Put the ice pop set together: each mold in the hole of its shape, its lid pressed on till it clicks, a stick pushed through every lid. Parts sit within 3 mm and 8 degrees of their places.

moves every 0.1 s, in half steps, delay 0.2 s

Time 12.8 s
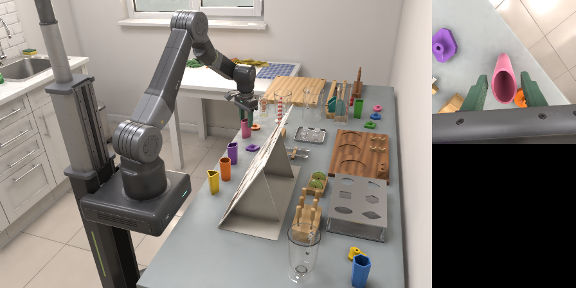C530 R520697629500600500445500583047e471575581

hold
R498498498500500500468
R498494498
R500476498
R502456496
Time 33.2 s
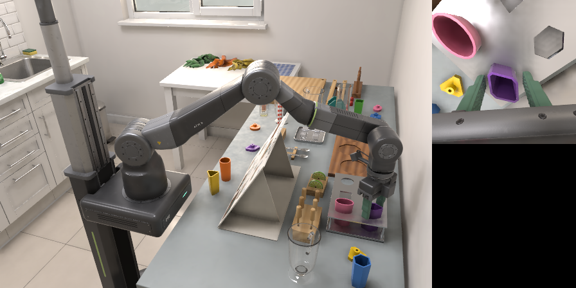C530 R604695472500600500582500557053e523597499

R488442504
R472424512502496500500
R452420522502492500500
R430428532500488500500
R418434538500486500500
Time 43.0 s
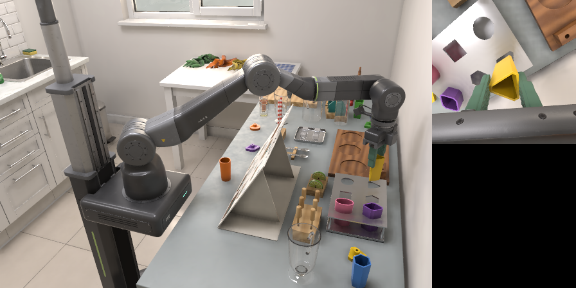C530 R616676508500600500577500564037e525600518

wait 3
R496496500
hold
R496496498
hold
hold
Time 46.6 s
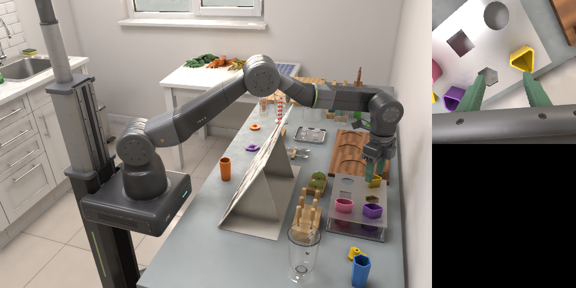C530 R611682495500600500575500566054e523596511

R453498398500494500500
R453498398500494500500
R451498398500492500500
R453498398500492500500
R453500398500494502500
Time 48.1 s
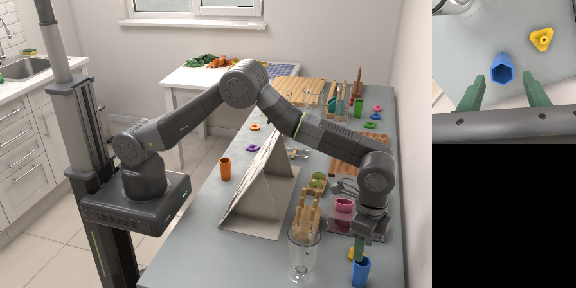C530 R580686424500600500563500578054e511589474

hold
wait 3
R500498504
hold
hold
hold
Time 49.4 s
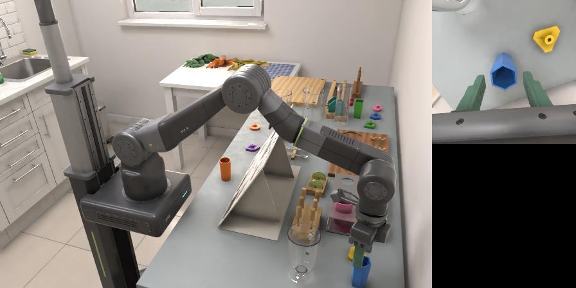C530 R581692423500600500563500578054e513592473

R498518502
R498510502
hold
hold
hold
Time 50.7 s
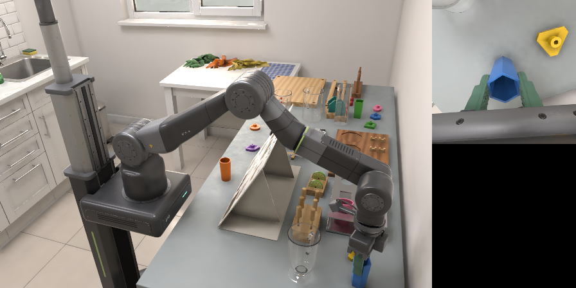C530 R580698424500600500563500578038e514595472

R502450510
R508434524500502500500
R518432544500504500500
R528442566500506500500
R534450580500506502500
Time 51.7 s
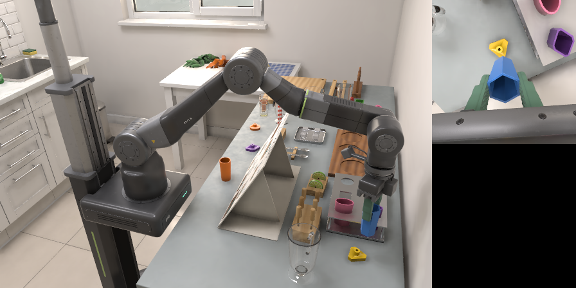C530 R593672451500600500569500572038e513584489

R540476590500508500500
R539490592500508500500
R540504590500508498500
R538516586500506498500
R532524574502506500500
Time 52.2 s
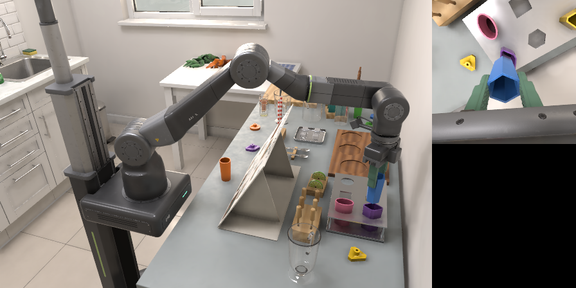C530 R603667473499600500574501567038e516586499

R524534558502506500500
R516536538
R508532522
R502522510
hold
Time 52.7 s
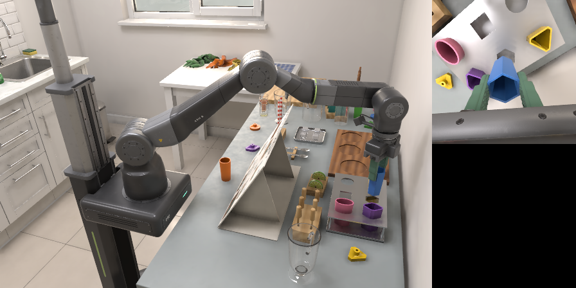C530 R610676490500600500577500564038e522594509

hold
hold
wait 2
R496498496
hold
hold
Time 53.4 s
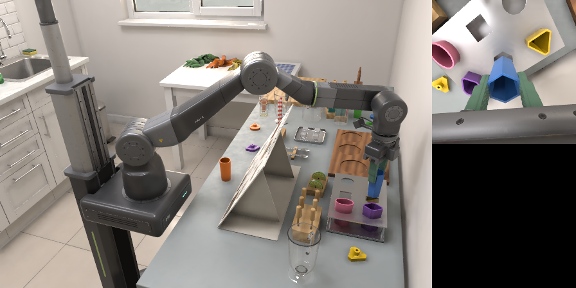C530 R611677490500600500577500564038e523594509

hold
R498512500500502498500
R496526500
R496536500
R498542500
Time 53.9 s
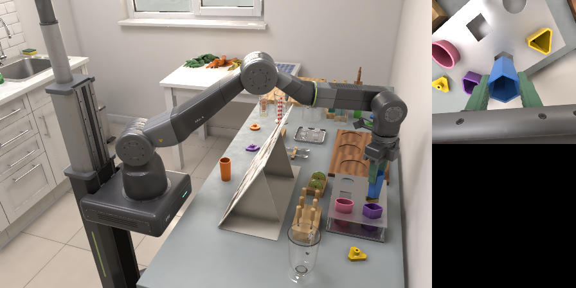C530 R610679490500600500577500563038e523595509

R498546500
R498544500
R498536500
R496526500
R496518500
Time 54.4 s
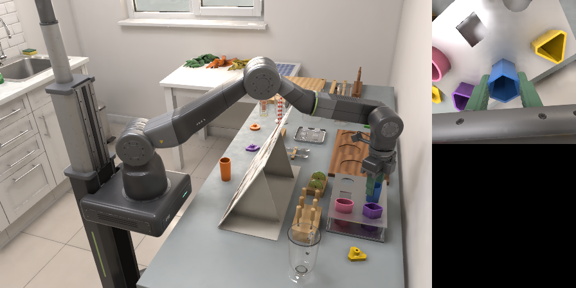C530 R610691490500600500577500564038e525600509

R498510498
R498504498
hold
hold
R498500500500500500519
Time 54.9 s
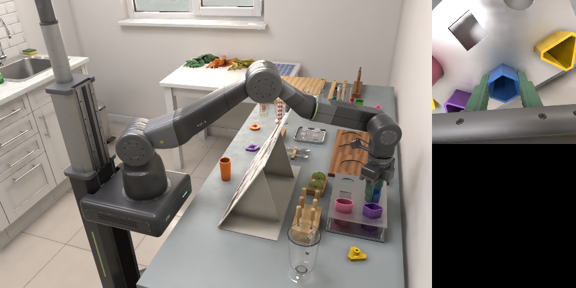C530 R610695490501600500577499564038e526601509

hold
hold
hold
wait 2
R496484500
R496464500
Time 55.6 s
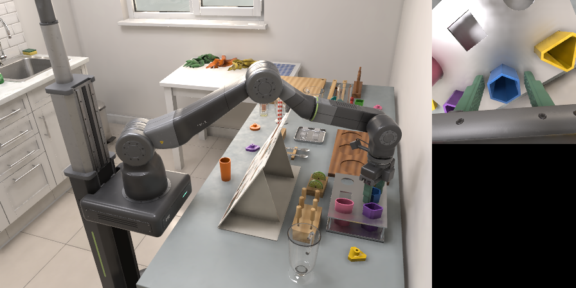C530 R610695490500600500577499564057e526601509

R488442504500498502500
R474426510
R454418522
R434424532
R422430540
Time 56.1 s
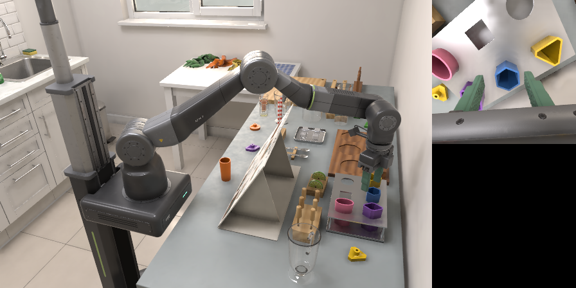C530 R605680493500600500577500564057e519589510

R418434542500498500500
R418434540
R418434540
R416434540500498502500
R416434542
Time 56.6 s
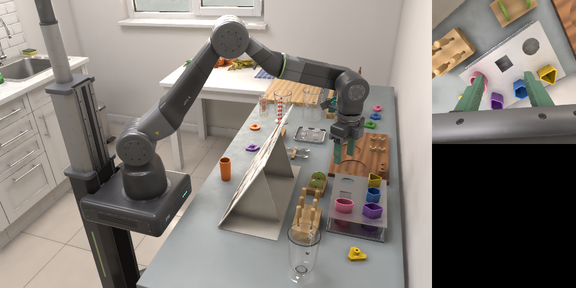C530 R584662504501600500576500565057e499565515

R418432542
R418432542
R416438542500498500500
R414444542
R410458546
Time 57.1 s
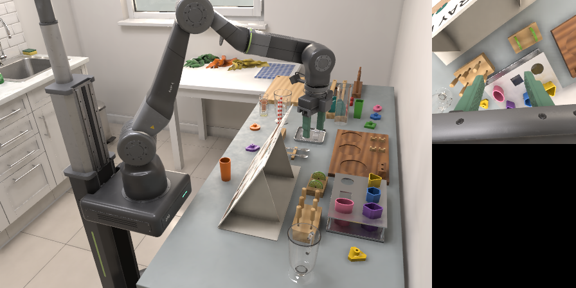C530 R561644515501600500575500566057e475550519

R404478547502498502500
R402496549
R402512549500498502500
R408532545
R418556540500498500500
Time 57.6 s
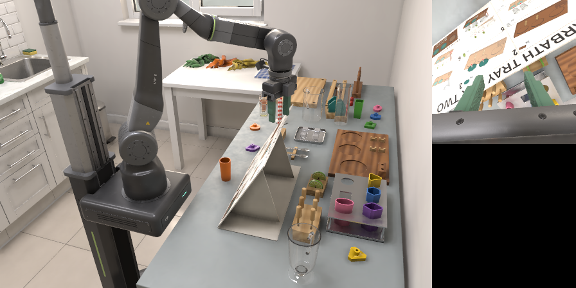C530 R536640528500600500574500567057e452542519

R428572536
R430576536
R430578536
R430578534502498500500
R432576534
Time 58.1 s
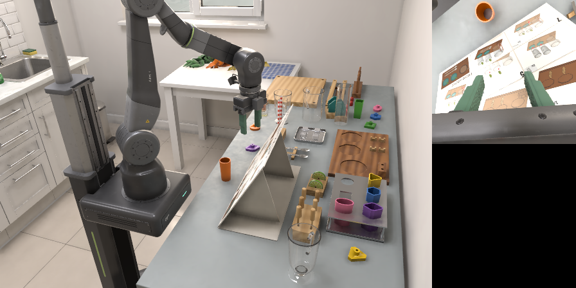C530 R515659539500600499573500568057e446541521

R432576534
R438572530
R450564524500498502500
R464554518
R478542510
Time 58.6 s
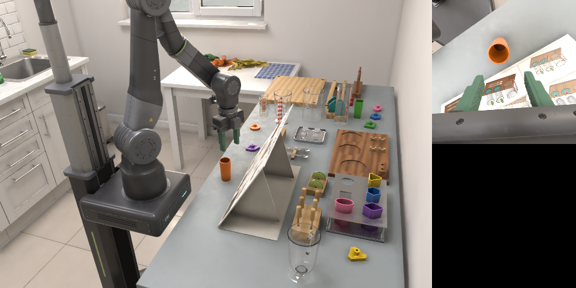C530 R498679547500600499572500569057e451543530

R488526504502500500500
R496512500
R498502498
hold
hold
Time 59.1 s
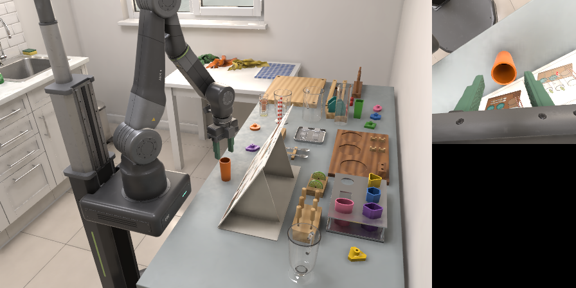C530 R495686549500600500572500569057e455545535

hold
hold
R502500498
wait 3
R500518498
R500536498
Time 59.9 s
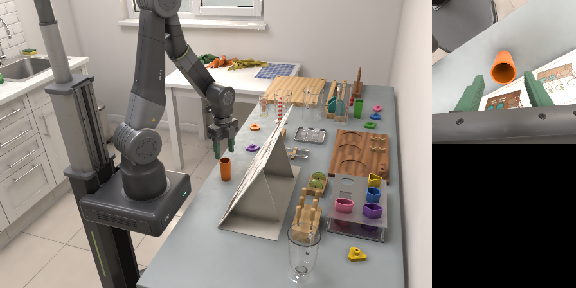C530 R496686549500600500572500569057e455545535

R500542498
R498540498
R498532498
R500520498
R500508498
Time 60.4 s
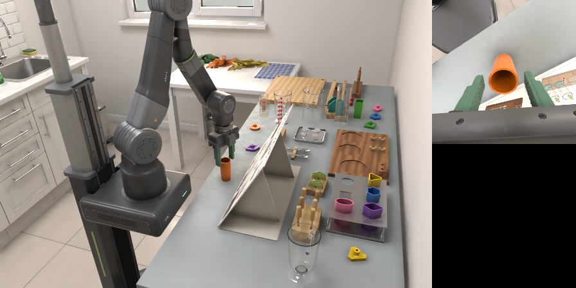C530 R496695548500600500572500569057e465550543

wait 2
R498500498500500500460
R498500498500500500460
R500498498500500500460
hold
R500500500500500498460
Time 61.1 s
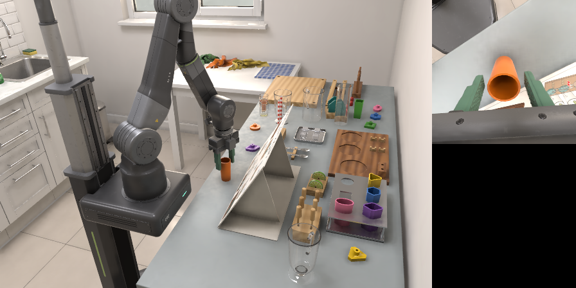C530 R496697548500600500572500569057e466551544

R498500500500500498490
R498496498500500500490
R500478498500500502490
R502456498
R510432494
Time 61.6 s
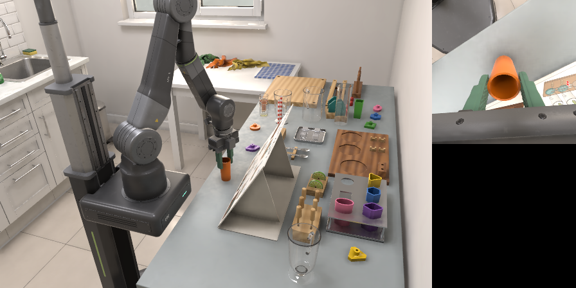C530 R496696548500600500572500569042e464550543

R522414490
R536406484
R550406480500500500500
R556406480
R558406480
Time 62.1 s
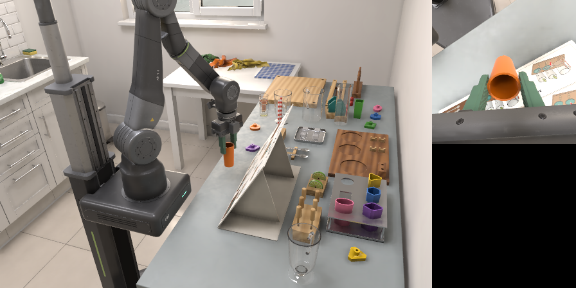C530 R502675546500600500572500569042e449542527

R558406480
R558406480
R558408478
R558408478
R558408480
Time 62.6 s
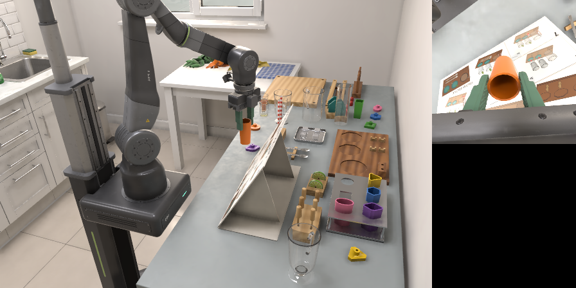C530 R518649541500600500572500569042e443540520

R560410480
R570424476
R584442470
R596470467
R602498467
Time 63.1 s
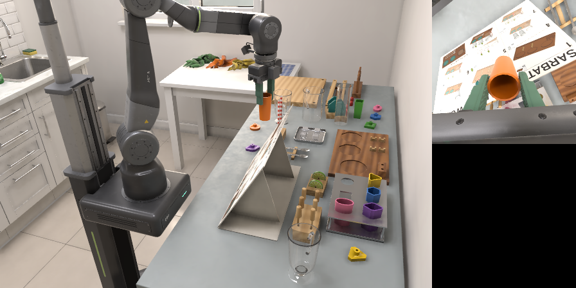C530 R536626535500600500572500569042e450541520

R596530469
R586554470
R578570472
R572580474
R570582476
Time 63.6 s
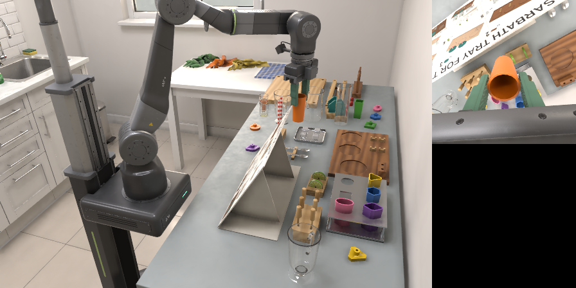C530 R561632527499600500572501569042e475550522

R570582476
R570582476
R570582476
R568580476
R566578476
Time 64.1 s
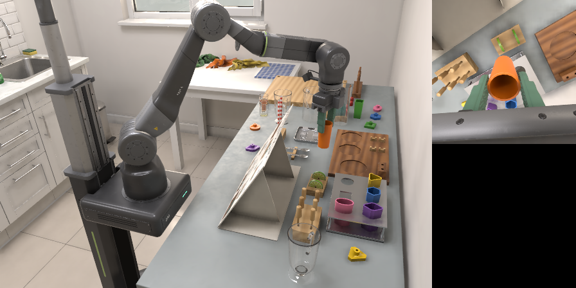C530 R582654520499600500572501569042e497564523

R556570480
R544560486
R526548490
R514536494
R504518496
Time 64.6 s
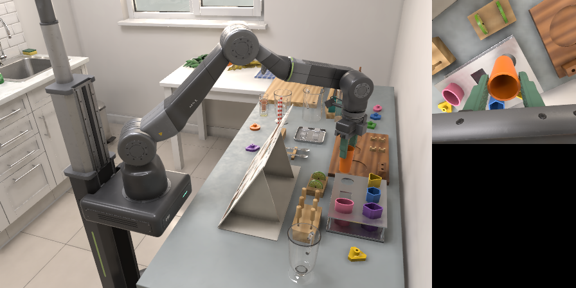C530 R597673516499600500572501569042e512580522

hold
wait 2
R498498500
hold
R496498500
hold
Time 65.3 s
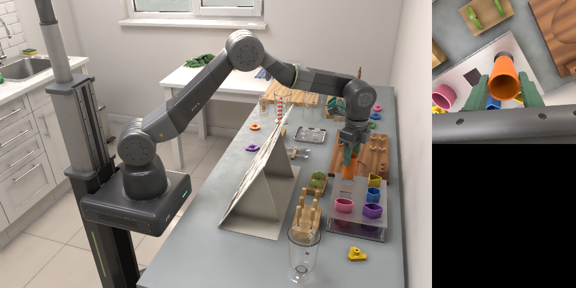C530 R599677515500600500572500569042e514582522

R496496500
hold
hold
hold
R498510498
R498524498502500498500
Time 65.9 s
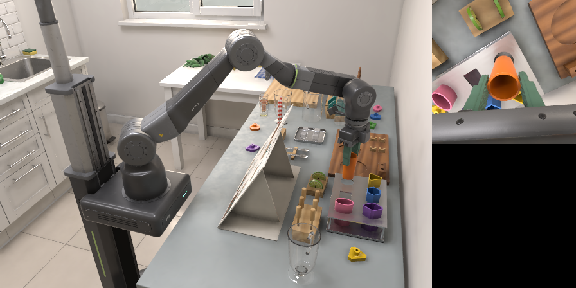C530 R599677515500600500572500569042e513581522

R498536498
R496542498
R496546500
R498544500
R498536500
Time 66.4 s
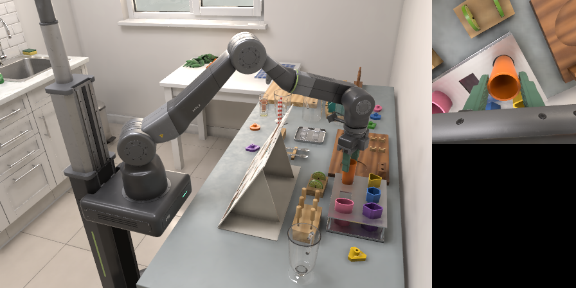C530 R598686515500600501572499569042e516585522

R498528498
R496516498
R496510498
R498504500
hold
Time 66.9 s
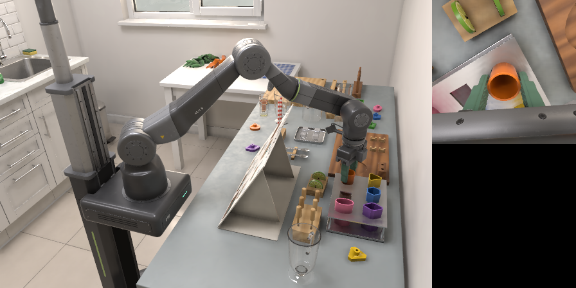C530 R599694515500600501572499569042e518588522

hold
hold
R498498498500500500514
hold
hold
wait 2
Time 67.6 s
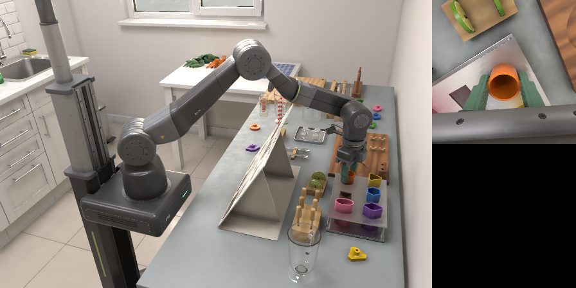C530 R599695515500600501572500569049e519589522

R496498500
R496488500
R498468500
R498446500498498500500
R500426502498496500500
